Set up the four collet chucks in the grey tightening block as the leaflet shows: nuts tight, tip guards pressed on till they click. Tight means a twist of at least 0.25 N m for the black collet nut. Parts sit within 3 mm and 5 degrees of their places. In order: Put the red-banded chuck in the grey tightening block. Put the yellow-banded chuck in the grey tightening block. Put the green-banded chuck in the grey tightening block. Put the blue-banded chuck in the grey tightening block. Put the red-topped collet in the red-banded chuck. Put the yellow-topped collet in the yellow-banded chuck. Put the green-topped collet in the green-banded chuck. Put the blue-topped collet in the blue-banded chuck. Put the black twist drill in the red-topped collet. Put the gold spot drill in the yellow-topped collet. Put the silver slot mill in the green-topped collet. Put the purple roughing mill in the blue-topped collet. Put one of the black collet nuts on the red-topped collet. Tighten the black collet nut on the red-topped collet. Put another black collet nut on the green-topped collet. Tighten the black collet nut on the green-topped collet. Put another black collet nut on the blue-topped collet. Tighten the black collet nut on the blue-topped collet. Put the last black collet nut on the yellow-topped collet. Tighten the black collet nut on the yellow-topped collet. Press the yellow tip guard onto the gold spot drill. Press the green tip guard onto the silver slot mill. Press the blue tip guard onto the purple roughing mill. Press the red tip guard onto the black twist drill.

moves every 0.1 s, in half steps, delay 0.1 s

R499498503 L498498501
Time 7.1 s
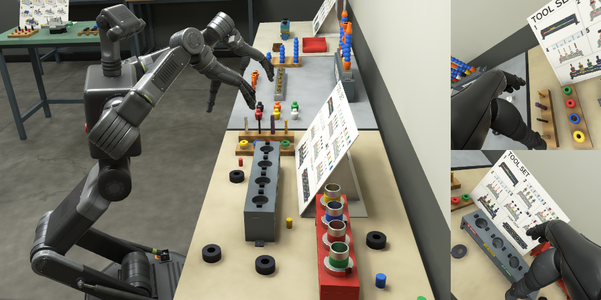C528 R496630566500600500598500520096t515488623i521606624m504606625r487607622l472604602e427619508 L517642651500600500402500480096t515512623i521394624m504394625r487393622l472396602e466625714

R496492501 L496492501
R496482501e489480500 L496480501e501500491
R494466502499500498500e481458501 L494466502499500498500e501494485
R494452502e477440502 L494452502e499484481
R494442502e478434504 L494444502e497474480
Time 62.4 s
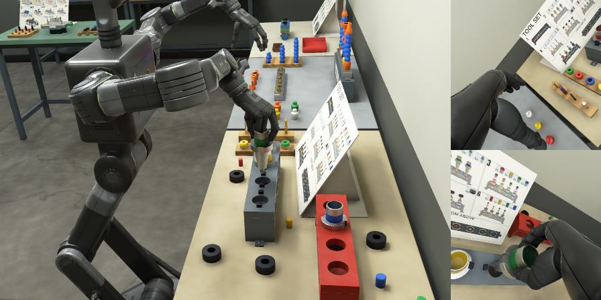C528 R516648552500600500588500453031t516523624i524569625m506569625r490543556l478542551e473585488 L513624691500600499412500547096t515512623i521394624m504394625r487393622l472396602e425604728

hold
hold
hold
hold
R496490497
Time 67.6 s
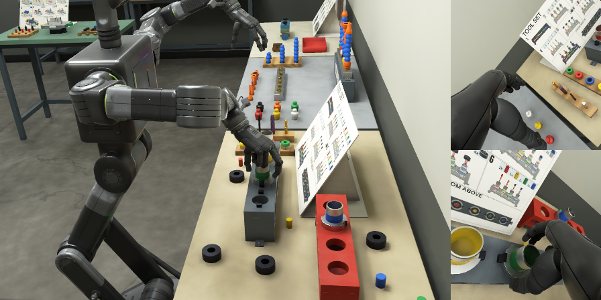C528 R516675552500600494588497453070t515504624i524589626m507589625r490541563l478540558e480600493 L513623691500600499412500547096t515512623i521394624m504394625r487393622l472396602e425604728

Rr500500502
R500496498r500500502l501500501
R500492498
R500486498r500500501
R498468498l500499501
R499448496
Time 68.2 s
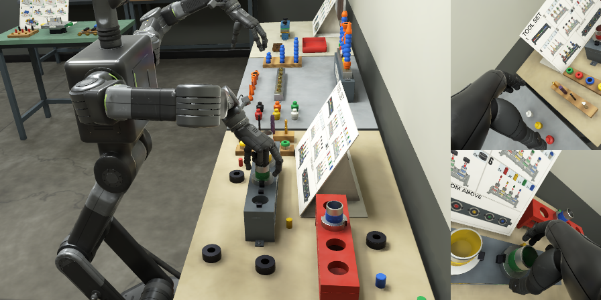C528 R516672552500600493588497453071t515504624i524589626m507589625r490540565l479539559e480598493 L513623691500600499412500547096t515512623i521394624m504394625r487393622l472396602e425604728

R503426492500498500500
R512418480500494502500e473450475
R529434458502486502500e457462453
R546460433502478502500e447484438
R559484413502470502500e437506424
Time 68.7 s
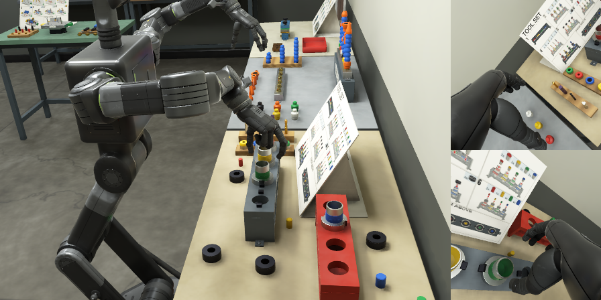C528 R521657545500600494592498461071t515504624i524589626m507589625r490540566l478539559e471590484 L513623691500600499412501547096t515512623i521394624m504394625r487393622l472396602e425604728

R566500406504468499500e438518429
R568506404504466499500e442522439
R568508404504466499500e449520452
R568508406504466499500
R568508404504466499500
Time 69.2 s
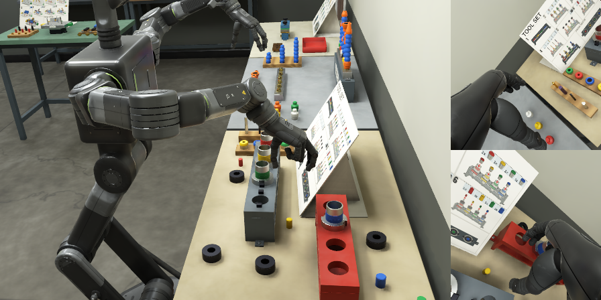C528 R538658522500600497599500488071t515504624i524589626m507589625r490540566l478539559e458594470 L513623691500600499412500547096t515512623i521394624m504394625r487393622l472396602e425604728

R566508405502466500500
R566508405502468500500
R563506413504470499500
R556508422504472499500
R539516446502480500500
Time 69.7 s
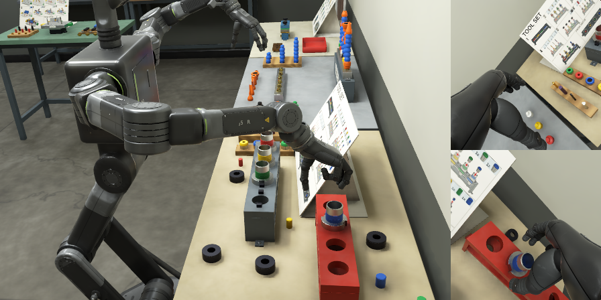C528 R554659500500600500599500515071t515504624i524589626m507589625r490540566l478539559e457600468 L513623691500600499412500547096t515512623i521394624m504394625r487393622l472396602e425604728

R522524467500488500500
R508518485
hold
hold
hold
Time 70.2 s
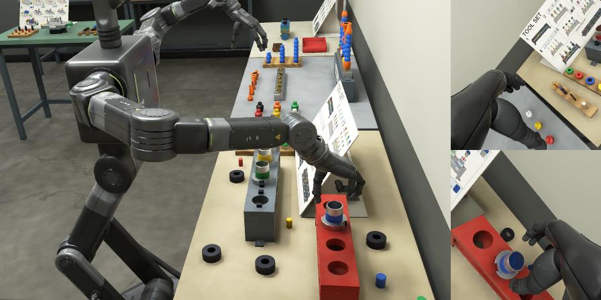C528 R557663496499600500598501520071t515504624i524589626m507589625r490540566l478539559e459603469 L513623691500600499412500547096t515512623i521394624m504394625r487393622l472396602e425604728

hold
R500522498t500504500i500497500m500497500e502504502
R500546498t500506500i500496500m500495500e504510503
R500560500t500506500i500496500m500495500
R500554500t500505500i500496500m500495500
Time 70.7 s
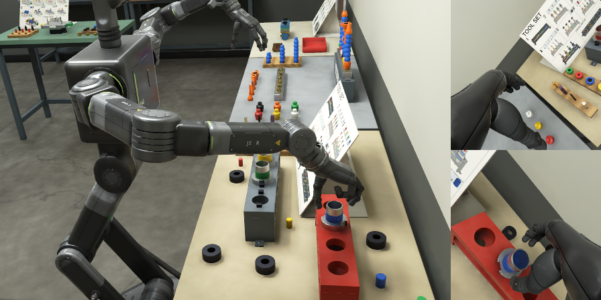C528 R557672496499600500598501520060t515510624i524585626m506584625r490540566l478539559e460605470 L513623691500600499412500547096t515512623i521394624m504394625r487393622l472396602e425604728

R498534500t500505500i500495500m500495500
R498512498t500504500i500495500m500495500
R498500498t500504500i500495500m500495500
Rt500504500i500495500m500495500
R500500498t500504500i500495500m500495500
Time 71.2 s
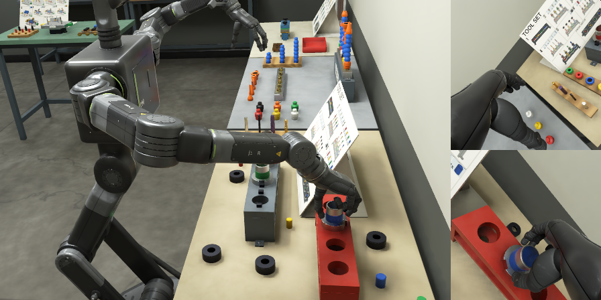C528 R557675496500600500598500520047t515516624i524578626m506577625r490540566l478539559e460607470 L513623691500600499412500547096t515512623i521394624m504394625r487393622l472396602e425604728

R500500498t500504500i500494500m500495500
Rt500504500i500494500m500495500
Rt500504500i500494500m500495500
R498500498t500504500i500494500m500495500
Rt500505499i499496499m500497499
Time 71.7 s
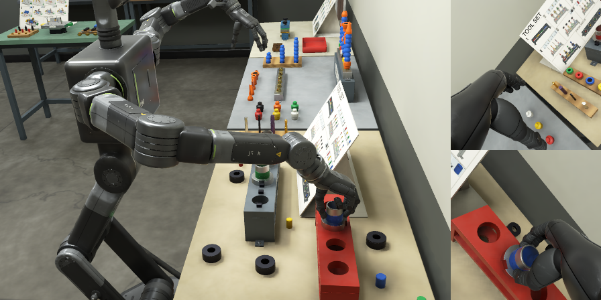C528 R557675496500600500598500520036t515520624i524570626m506570626r490540566l478539559e460607470 L513623691500600499412500547096t515512623i521394624m504394625r487393622l472396602e425604728

Rt501521495i498490497m499490496r500500498l501501498
R498502498t503534489i498484495m499484493r500500497
Rt504538486i498481494m499482492r500500497l501500497
Rt504538486i498480494m500481493r500500497l501500498
Rr500500497l500500498
R500504498r500500497l500500498
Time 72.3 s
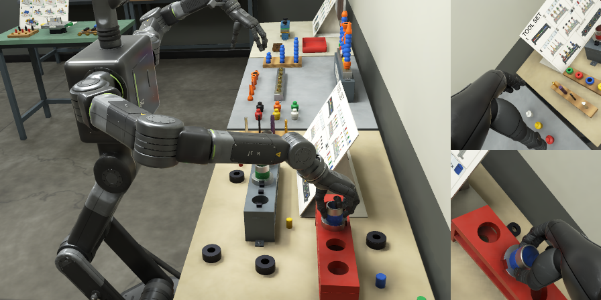C528 R557675496500600500598500520031t515522624i525568625m506569625r490540561l479540555e460608470 L513623691500600499412500547096t515512623i521394624m504394625r487393622l472396602e425604728

Rt504538485m499481492r500501497l500500498
hold
Rr500501497l500501498
hold
hold
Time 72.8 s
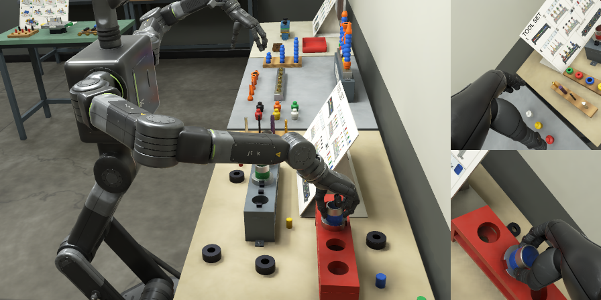C528 R557675496500600500598500520031t515523624i525568625m505569625r490541557l478541552e460608470 L512623691500600499412501547096t515512623i521394624m504394625r487393622l472396602e425604728

R498500498r500501499l500501499
R498496498
R500492498
R500490498
R500486498
R498484498
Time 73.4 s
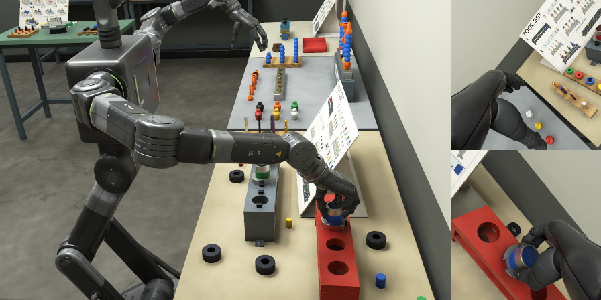C528 R557675496499600500598501520031t515523624i525568625m505569625r490542556l478541552e460607470 L513623691500600499412500547096t515512623i521394624m504394625r487393622l472396602e425604728

R498478500
R498472502
R498462502
R498454502i496480493m501481492r500501499l500501499
R498436502
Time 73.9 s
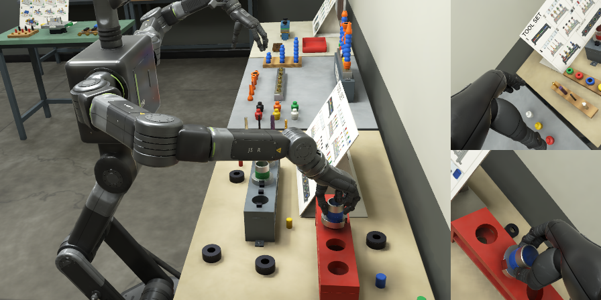C528 R557670495499600500598501520030t515523624i525568625m505569625r490542556l478542551e459606470 L513623690500600500412500547096t515512623i521394624m504394625r487393622l472396602e424604728

R498424502
R498414500e498466500
R498410500e494464501
R496412501e498466502
R492422503500502500500e494470501
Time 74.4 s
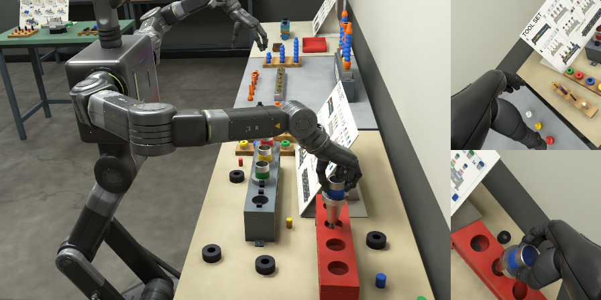C528 R557652496500600500598500520031t515523624i525568625m505569625r490543556l478542551e458599469 L513623690500600499412500547096t515512623i521394624m504394625r487393622l472396602e424604728

R485442508500508500500e490476497
R476460515500514500500e485478494
R467478523500522500500e479478491
R459486528500526500500e479478491
R452490533500532500500e477476491
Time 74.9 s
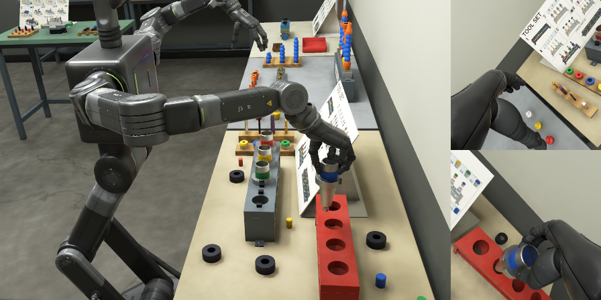C528 R550645500500600500600500504031t515523624i525568625m506569625r490543556l478542551e454593468 L513623690500600500412500547096t515512623i521394624m504394625r487393622l472396602e424604728

R444492538500536500500
R439492540500540500500
R437492543500540500500
R437494543500542500500
R437494543500542500500
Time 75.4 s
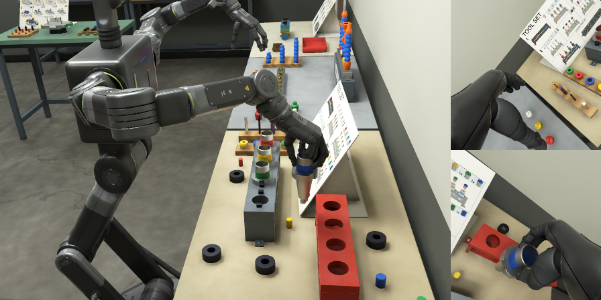C528 R537645509500600500597500474031t515523624i525568625m506569625r490543556l478542551e450589467 L513623690500600499412500547096t515512623i521394624m504394625r487393622l472396602e425604728

R437494543500542502500e514478516
R437494543500542502500e519476520
R439494542500542502500e525476525
R441494540500540502500e528480527
R448494535500534502500e528482529
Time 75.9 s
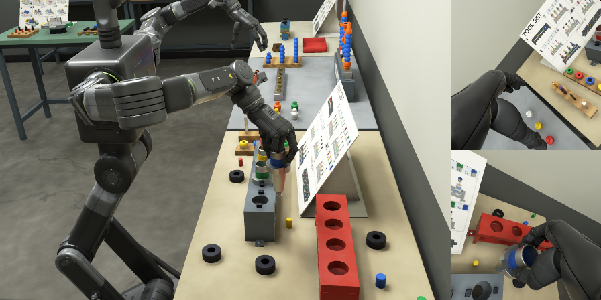C528 R522646520500600500581500442031t515523624i525568625m506569625r490543556l478542551e455585471 L513623691500600499412500547096t515512623i521394624m504394625r487393622l472396602e425604728

R454494530500530502500e526484527
R463494523500524502500e521486523
R468494518500520502500e519490520
R477500511500514502500e514494516
R485504508500510500500e511498511
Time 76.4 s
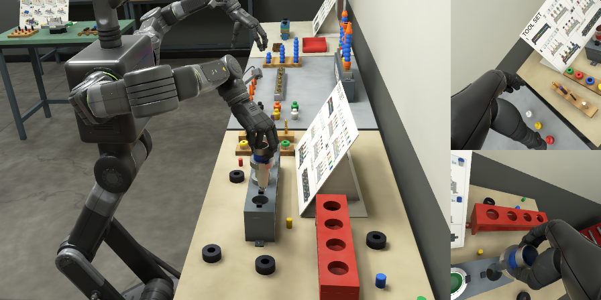C528 R514646526500600500568500427031t515523624i525568625m506569625r490543556l478542551e460582476 L513623691500600499412500547096t515512623i521394624m504394625r487393622l472396602e425604728

R492502503e507500507
Re503500504
Ri496479492
hold
hold
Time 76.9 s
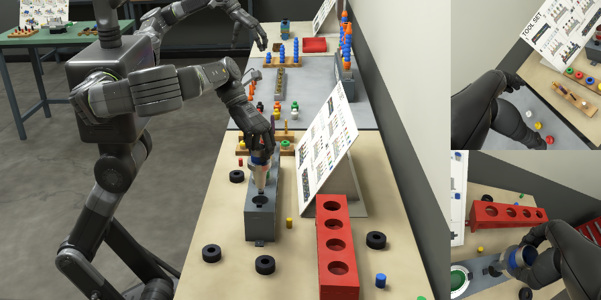C528 R513648527500600500567500425031t515523624i524568625m506569625r490543556l478542551e461583476 L513623691500600499412500547096t515512623i521394624m504394625r487393622l472396602e425604728

R498514498496502503500
R498542498492502503500
R496572501490504503500e535528522
R498582500490504503500e540534529
R498576500492502503500e533534522
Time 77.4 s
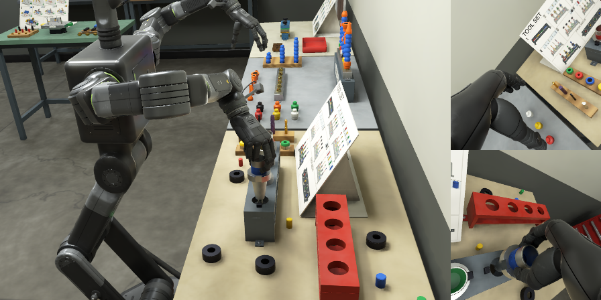C528 R513663527497600493565497424031t515523624i524568625m506569625r490543556l478542551e467588480 L513623691500600499412500547096t515512623i521394624m504394625r487393622l472396602e425604728

R498558498e522530515
R496528499e509516505
Re504504503
hold
hold
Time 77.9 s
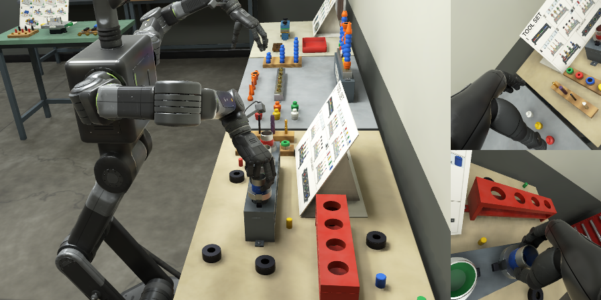C528 R513670527497600492565496424031t515523624i524568625m506569625r490543556l478542551e470592482 L513623691500600499412500547096t515512623i521394624m504394625r487393622l472396602e425604728

hold
hold
R500496498502500500500
R500500498504502497500
R500504498
R498506498
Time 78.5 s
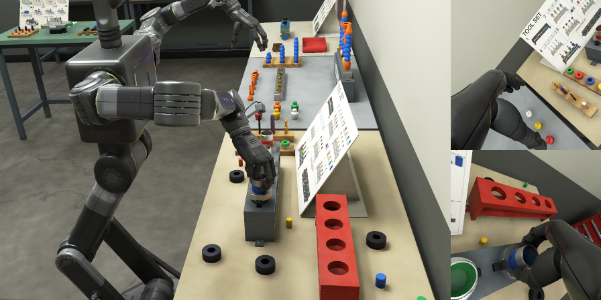C528 R513671527497600494564497423031t515523624i524568625m506569625r490543556l478542551e470593481 L513624691500600499412500547096t515512623i521394624m504394625r487393622l472396602e425604728

R498506498
R498508498
R498506498
R498504498
hold
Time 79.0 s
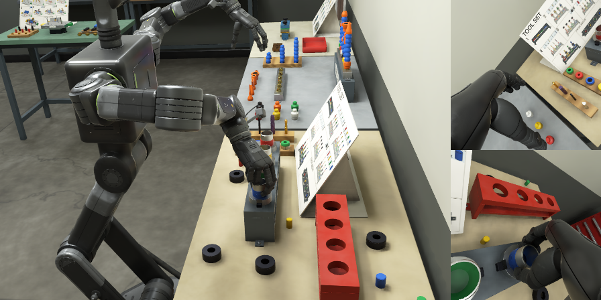C528 R513675526497600494564497423031t515523624i524568625m506569625r490543556l478542551e471595482 L513624691500600499412500547096t515512623i521394624m504394625r487393622l472396602e425604728

R498496500
hold
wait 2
Li501500500r500508501l500501501
Li502500500m501500500r500538496l502520507
Li502500500m502500500r502562471l505552498
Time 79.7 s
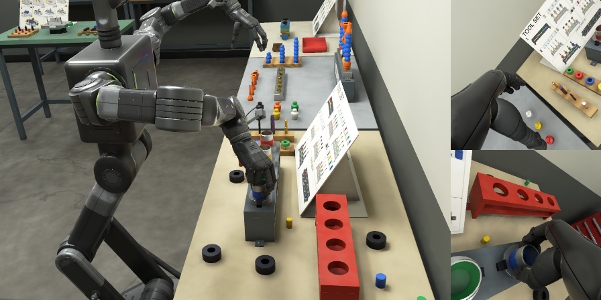C528 R513675527497600494564497423031t515523624i524568625m506569625r490543556l478542551e471596482 L513623691500600499412500547096t515512623i522395624m504394625r487409623l472402605e425604728

Lr502552451l507561471
Lr503524452l505539452
Lr501504474l502512465
Ll500499484
hold
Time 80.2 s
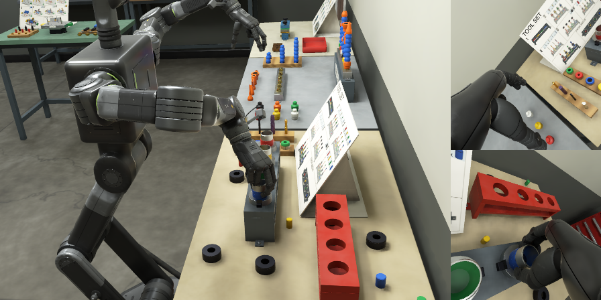C528 R513675527497600494564497423031t515523624i524568625m506569625r490543556l478542551e471596482 L513623691500600499412500547096t515512623i523394624m506394625r490460567l479462563e425604728

R498492498 Ll500499497
hold
hold
hold
R498492498
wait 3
R498500498t502527491i497485495m500487495 L502514484500506500500t500497501i500506501m500503500
R500502498t500508498i499496499m500496499 L508532469500512500500t500491501i500512501m500509500
R500500498t500499500i500501500m500501500 L514554450502518500500t500488501i501514501m500512500
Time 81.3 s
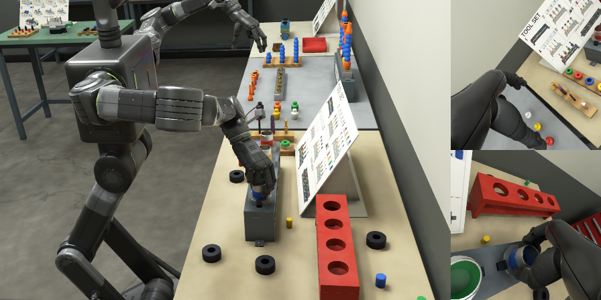C528 R513675527498600494564497423033t515522624i524569625m505569625r490543556l478542551e471596482 L514628687500600499414500551088t515506624i523404626m506400625r490460567l478461560e426604728

R500498498t500499500i500501500m500501500 L518564441502524500500t500488500i501512500m500512500
R500496498t500499500i500502500m500502500 L523574430500528500500t500489500i500511500m500512500
R500490498t500499500i500502500m500502500 L525578428500528500500t500487500i500509500m500512500
R498470498t500494500i500506500m500506500r500499502l500499501 L525580428500528500500t500493500i500504500m500506500
R497446496500498500500t501492500i500507500m501508500r500498504l500499503 L523578430500528500500t500495500i500503500m500505500
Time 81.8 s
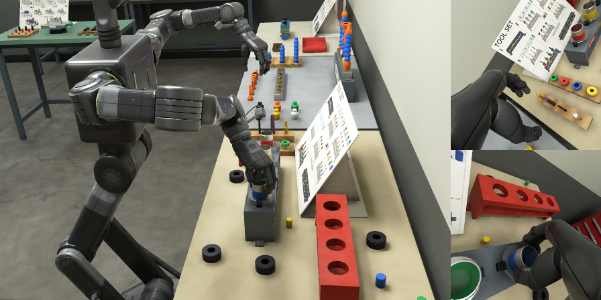C528 R513672527498600494564497423040t515518624i525573625m505573626r490543556l478542551e470595481 L519645672500600500427500568057t515489624i524418626m506416625r490460567l478461560e436606727

R494418489502496500500t500495500i499505500m501505500l501498505 L521580429500528498500m500502500r500500499
R489404479502490502500t500499500r500499506l501497504e451448468 L521580429500528498500t500489499i499506499m500506499r500499498l501500498
R476408457502478502500t500502500l501499504 L521578429500528498500t500499500i500501500m501501500r500499500l501500500
R465424436502468500500r500500504l501499504 L523578428500528500500t500501500i500499500r500500501
R458440423502462500500l500500503 L523580426500530500500r500500501
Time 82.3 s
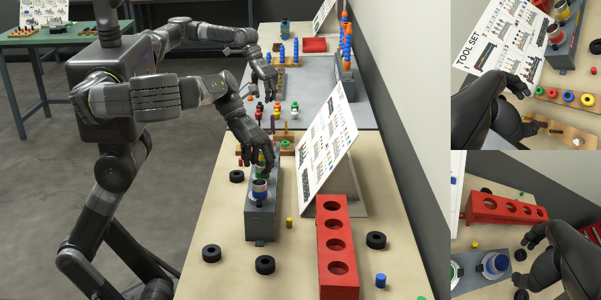C528 R508650518498600495576498435048t515515624i524578625m506579626r490541564l479539558e455586470 L526667654499600500447500585050t515486624i523421625m507420625r490460566l479461560e452614723

R457450421502460500500r500500502l500500502 L523578428500528498500
R457456421502458502500 L518580439500524498500e558538468
R458458423502458502500 L516578452500520498500e550532469
R458458423502458500500 L508568471500512500500e531528478
R458456423502458500500 L504554487500506500500
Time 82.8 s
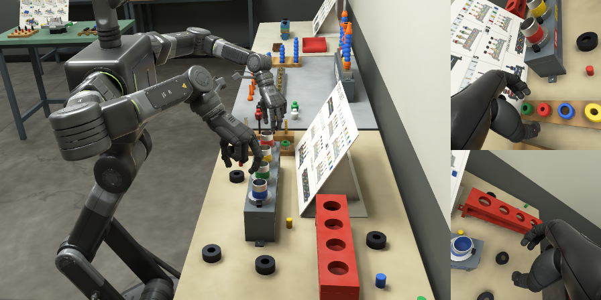C528 R498640498500600497594499466048t515515624i524578625m506579626r490541566l479539560e420596455 L529686641499600500463500593052t515486624i524420625m507419625r490460566l479461560e466623716

R458456423502458500500 L500530498
R458456423502458502500
R458458423502458502500
R460458423502458502500
R462458426502460500500
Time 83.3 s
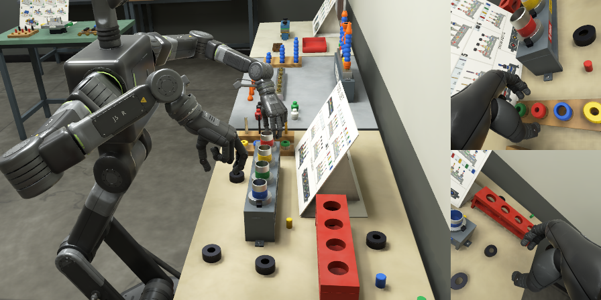C528 R488630481500600499600500497048t515515624i524578625m506579626r490541566l479539560e397612454 L529689641500600500463500593052t515486624i524420625m507419625r490460566l479461560e467625715

R465460430500462500500e474532505 L502500500
R470468441500468500500
R478476456500476502500
R489486477500486502500
hold
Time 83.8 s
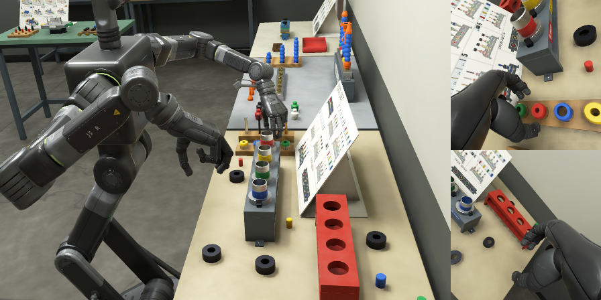C528 R482623468500600500598500521048t515515624i524578625m506579626r490541566l479539560e394616455 L529689641500600500463500593052t515486624i524420625m507419625r490460566l479461560e467626715

R500498500
R500498502
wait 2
L500498502
R503498504 L499498504
hold
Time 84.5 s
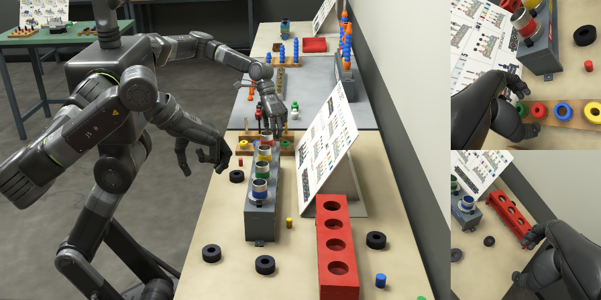C528 R482623468500600500598500521048t515515624i524578625m506579626r490541566l479539560e394616455 L529689641500600500463500593052t515486624i524420625m507419625r490460566l479461560e467625715

R503500504
hold
hold
hold
L500518498t500495500i500504500m500505500
L501536496t500489500i500510500m500510500
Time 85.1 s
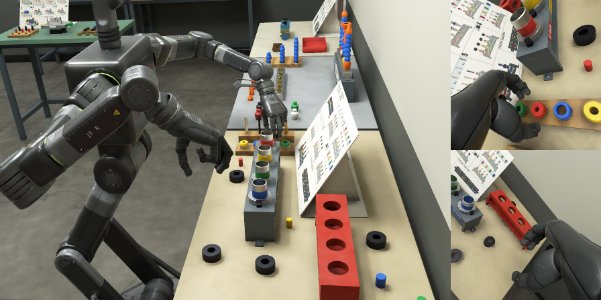C528 R482623468500600500598500521048t515515624i524578625m506579626r490541566l479539560e394616455 L529691641500600500463500593046t515484624i524422625m507422625r490460566l479461560e467626715

L501548496t500488500i500512500m500512500
L502544498t500489500i500512500m500512500
L500528498t500499500i500501500m500501500
Lt500494499i500503499m499503499r500500498l500500499
Lt501492498r500500497l500500497
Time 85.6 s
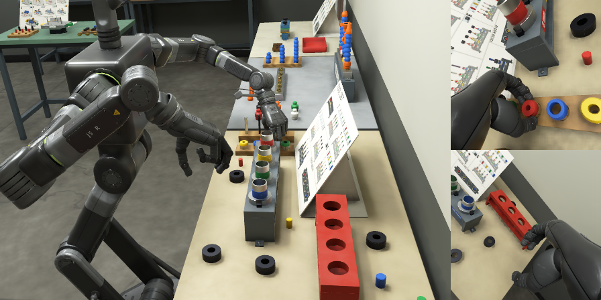C528 R482623468500600500598500521048t515515624i524578625m506579626r490541566l479539560e394616455 L529698640500600500463500593028t515475624i524432625m506432625r490460566l479461559e468629713

Lt502490498i499505499m500505499r500500497
Lt502489498i499506499m500505499r500500497l500500497
Lt502489497i499507498m500506498r500500497
Lt501487497i499508498m500506498r500500497l500499498
Lt501486496i499508498m500507497r500500497l501499498
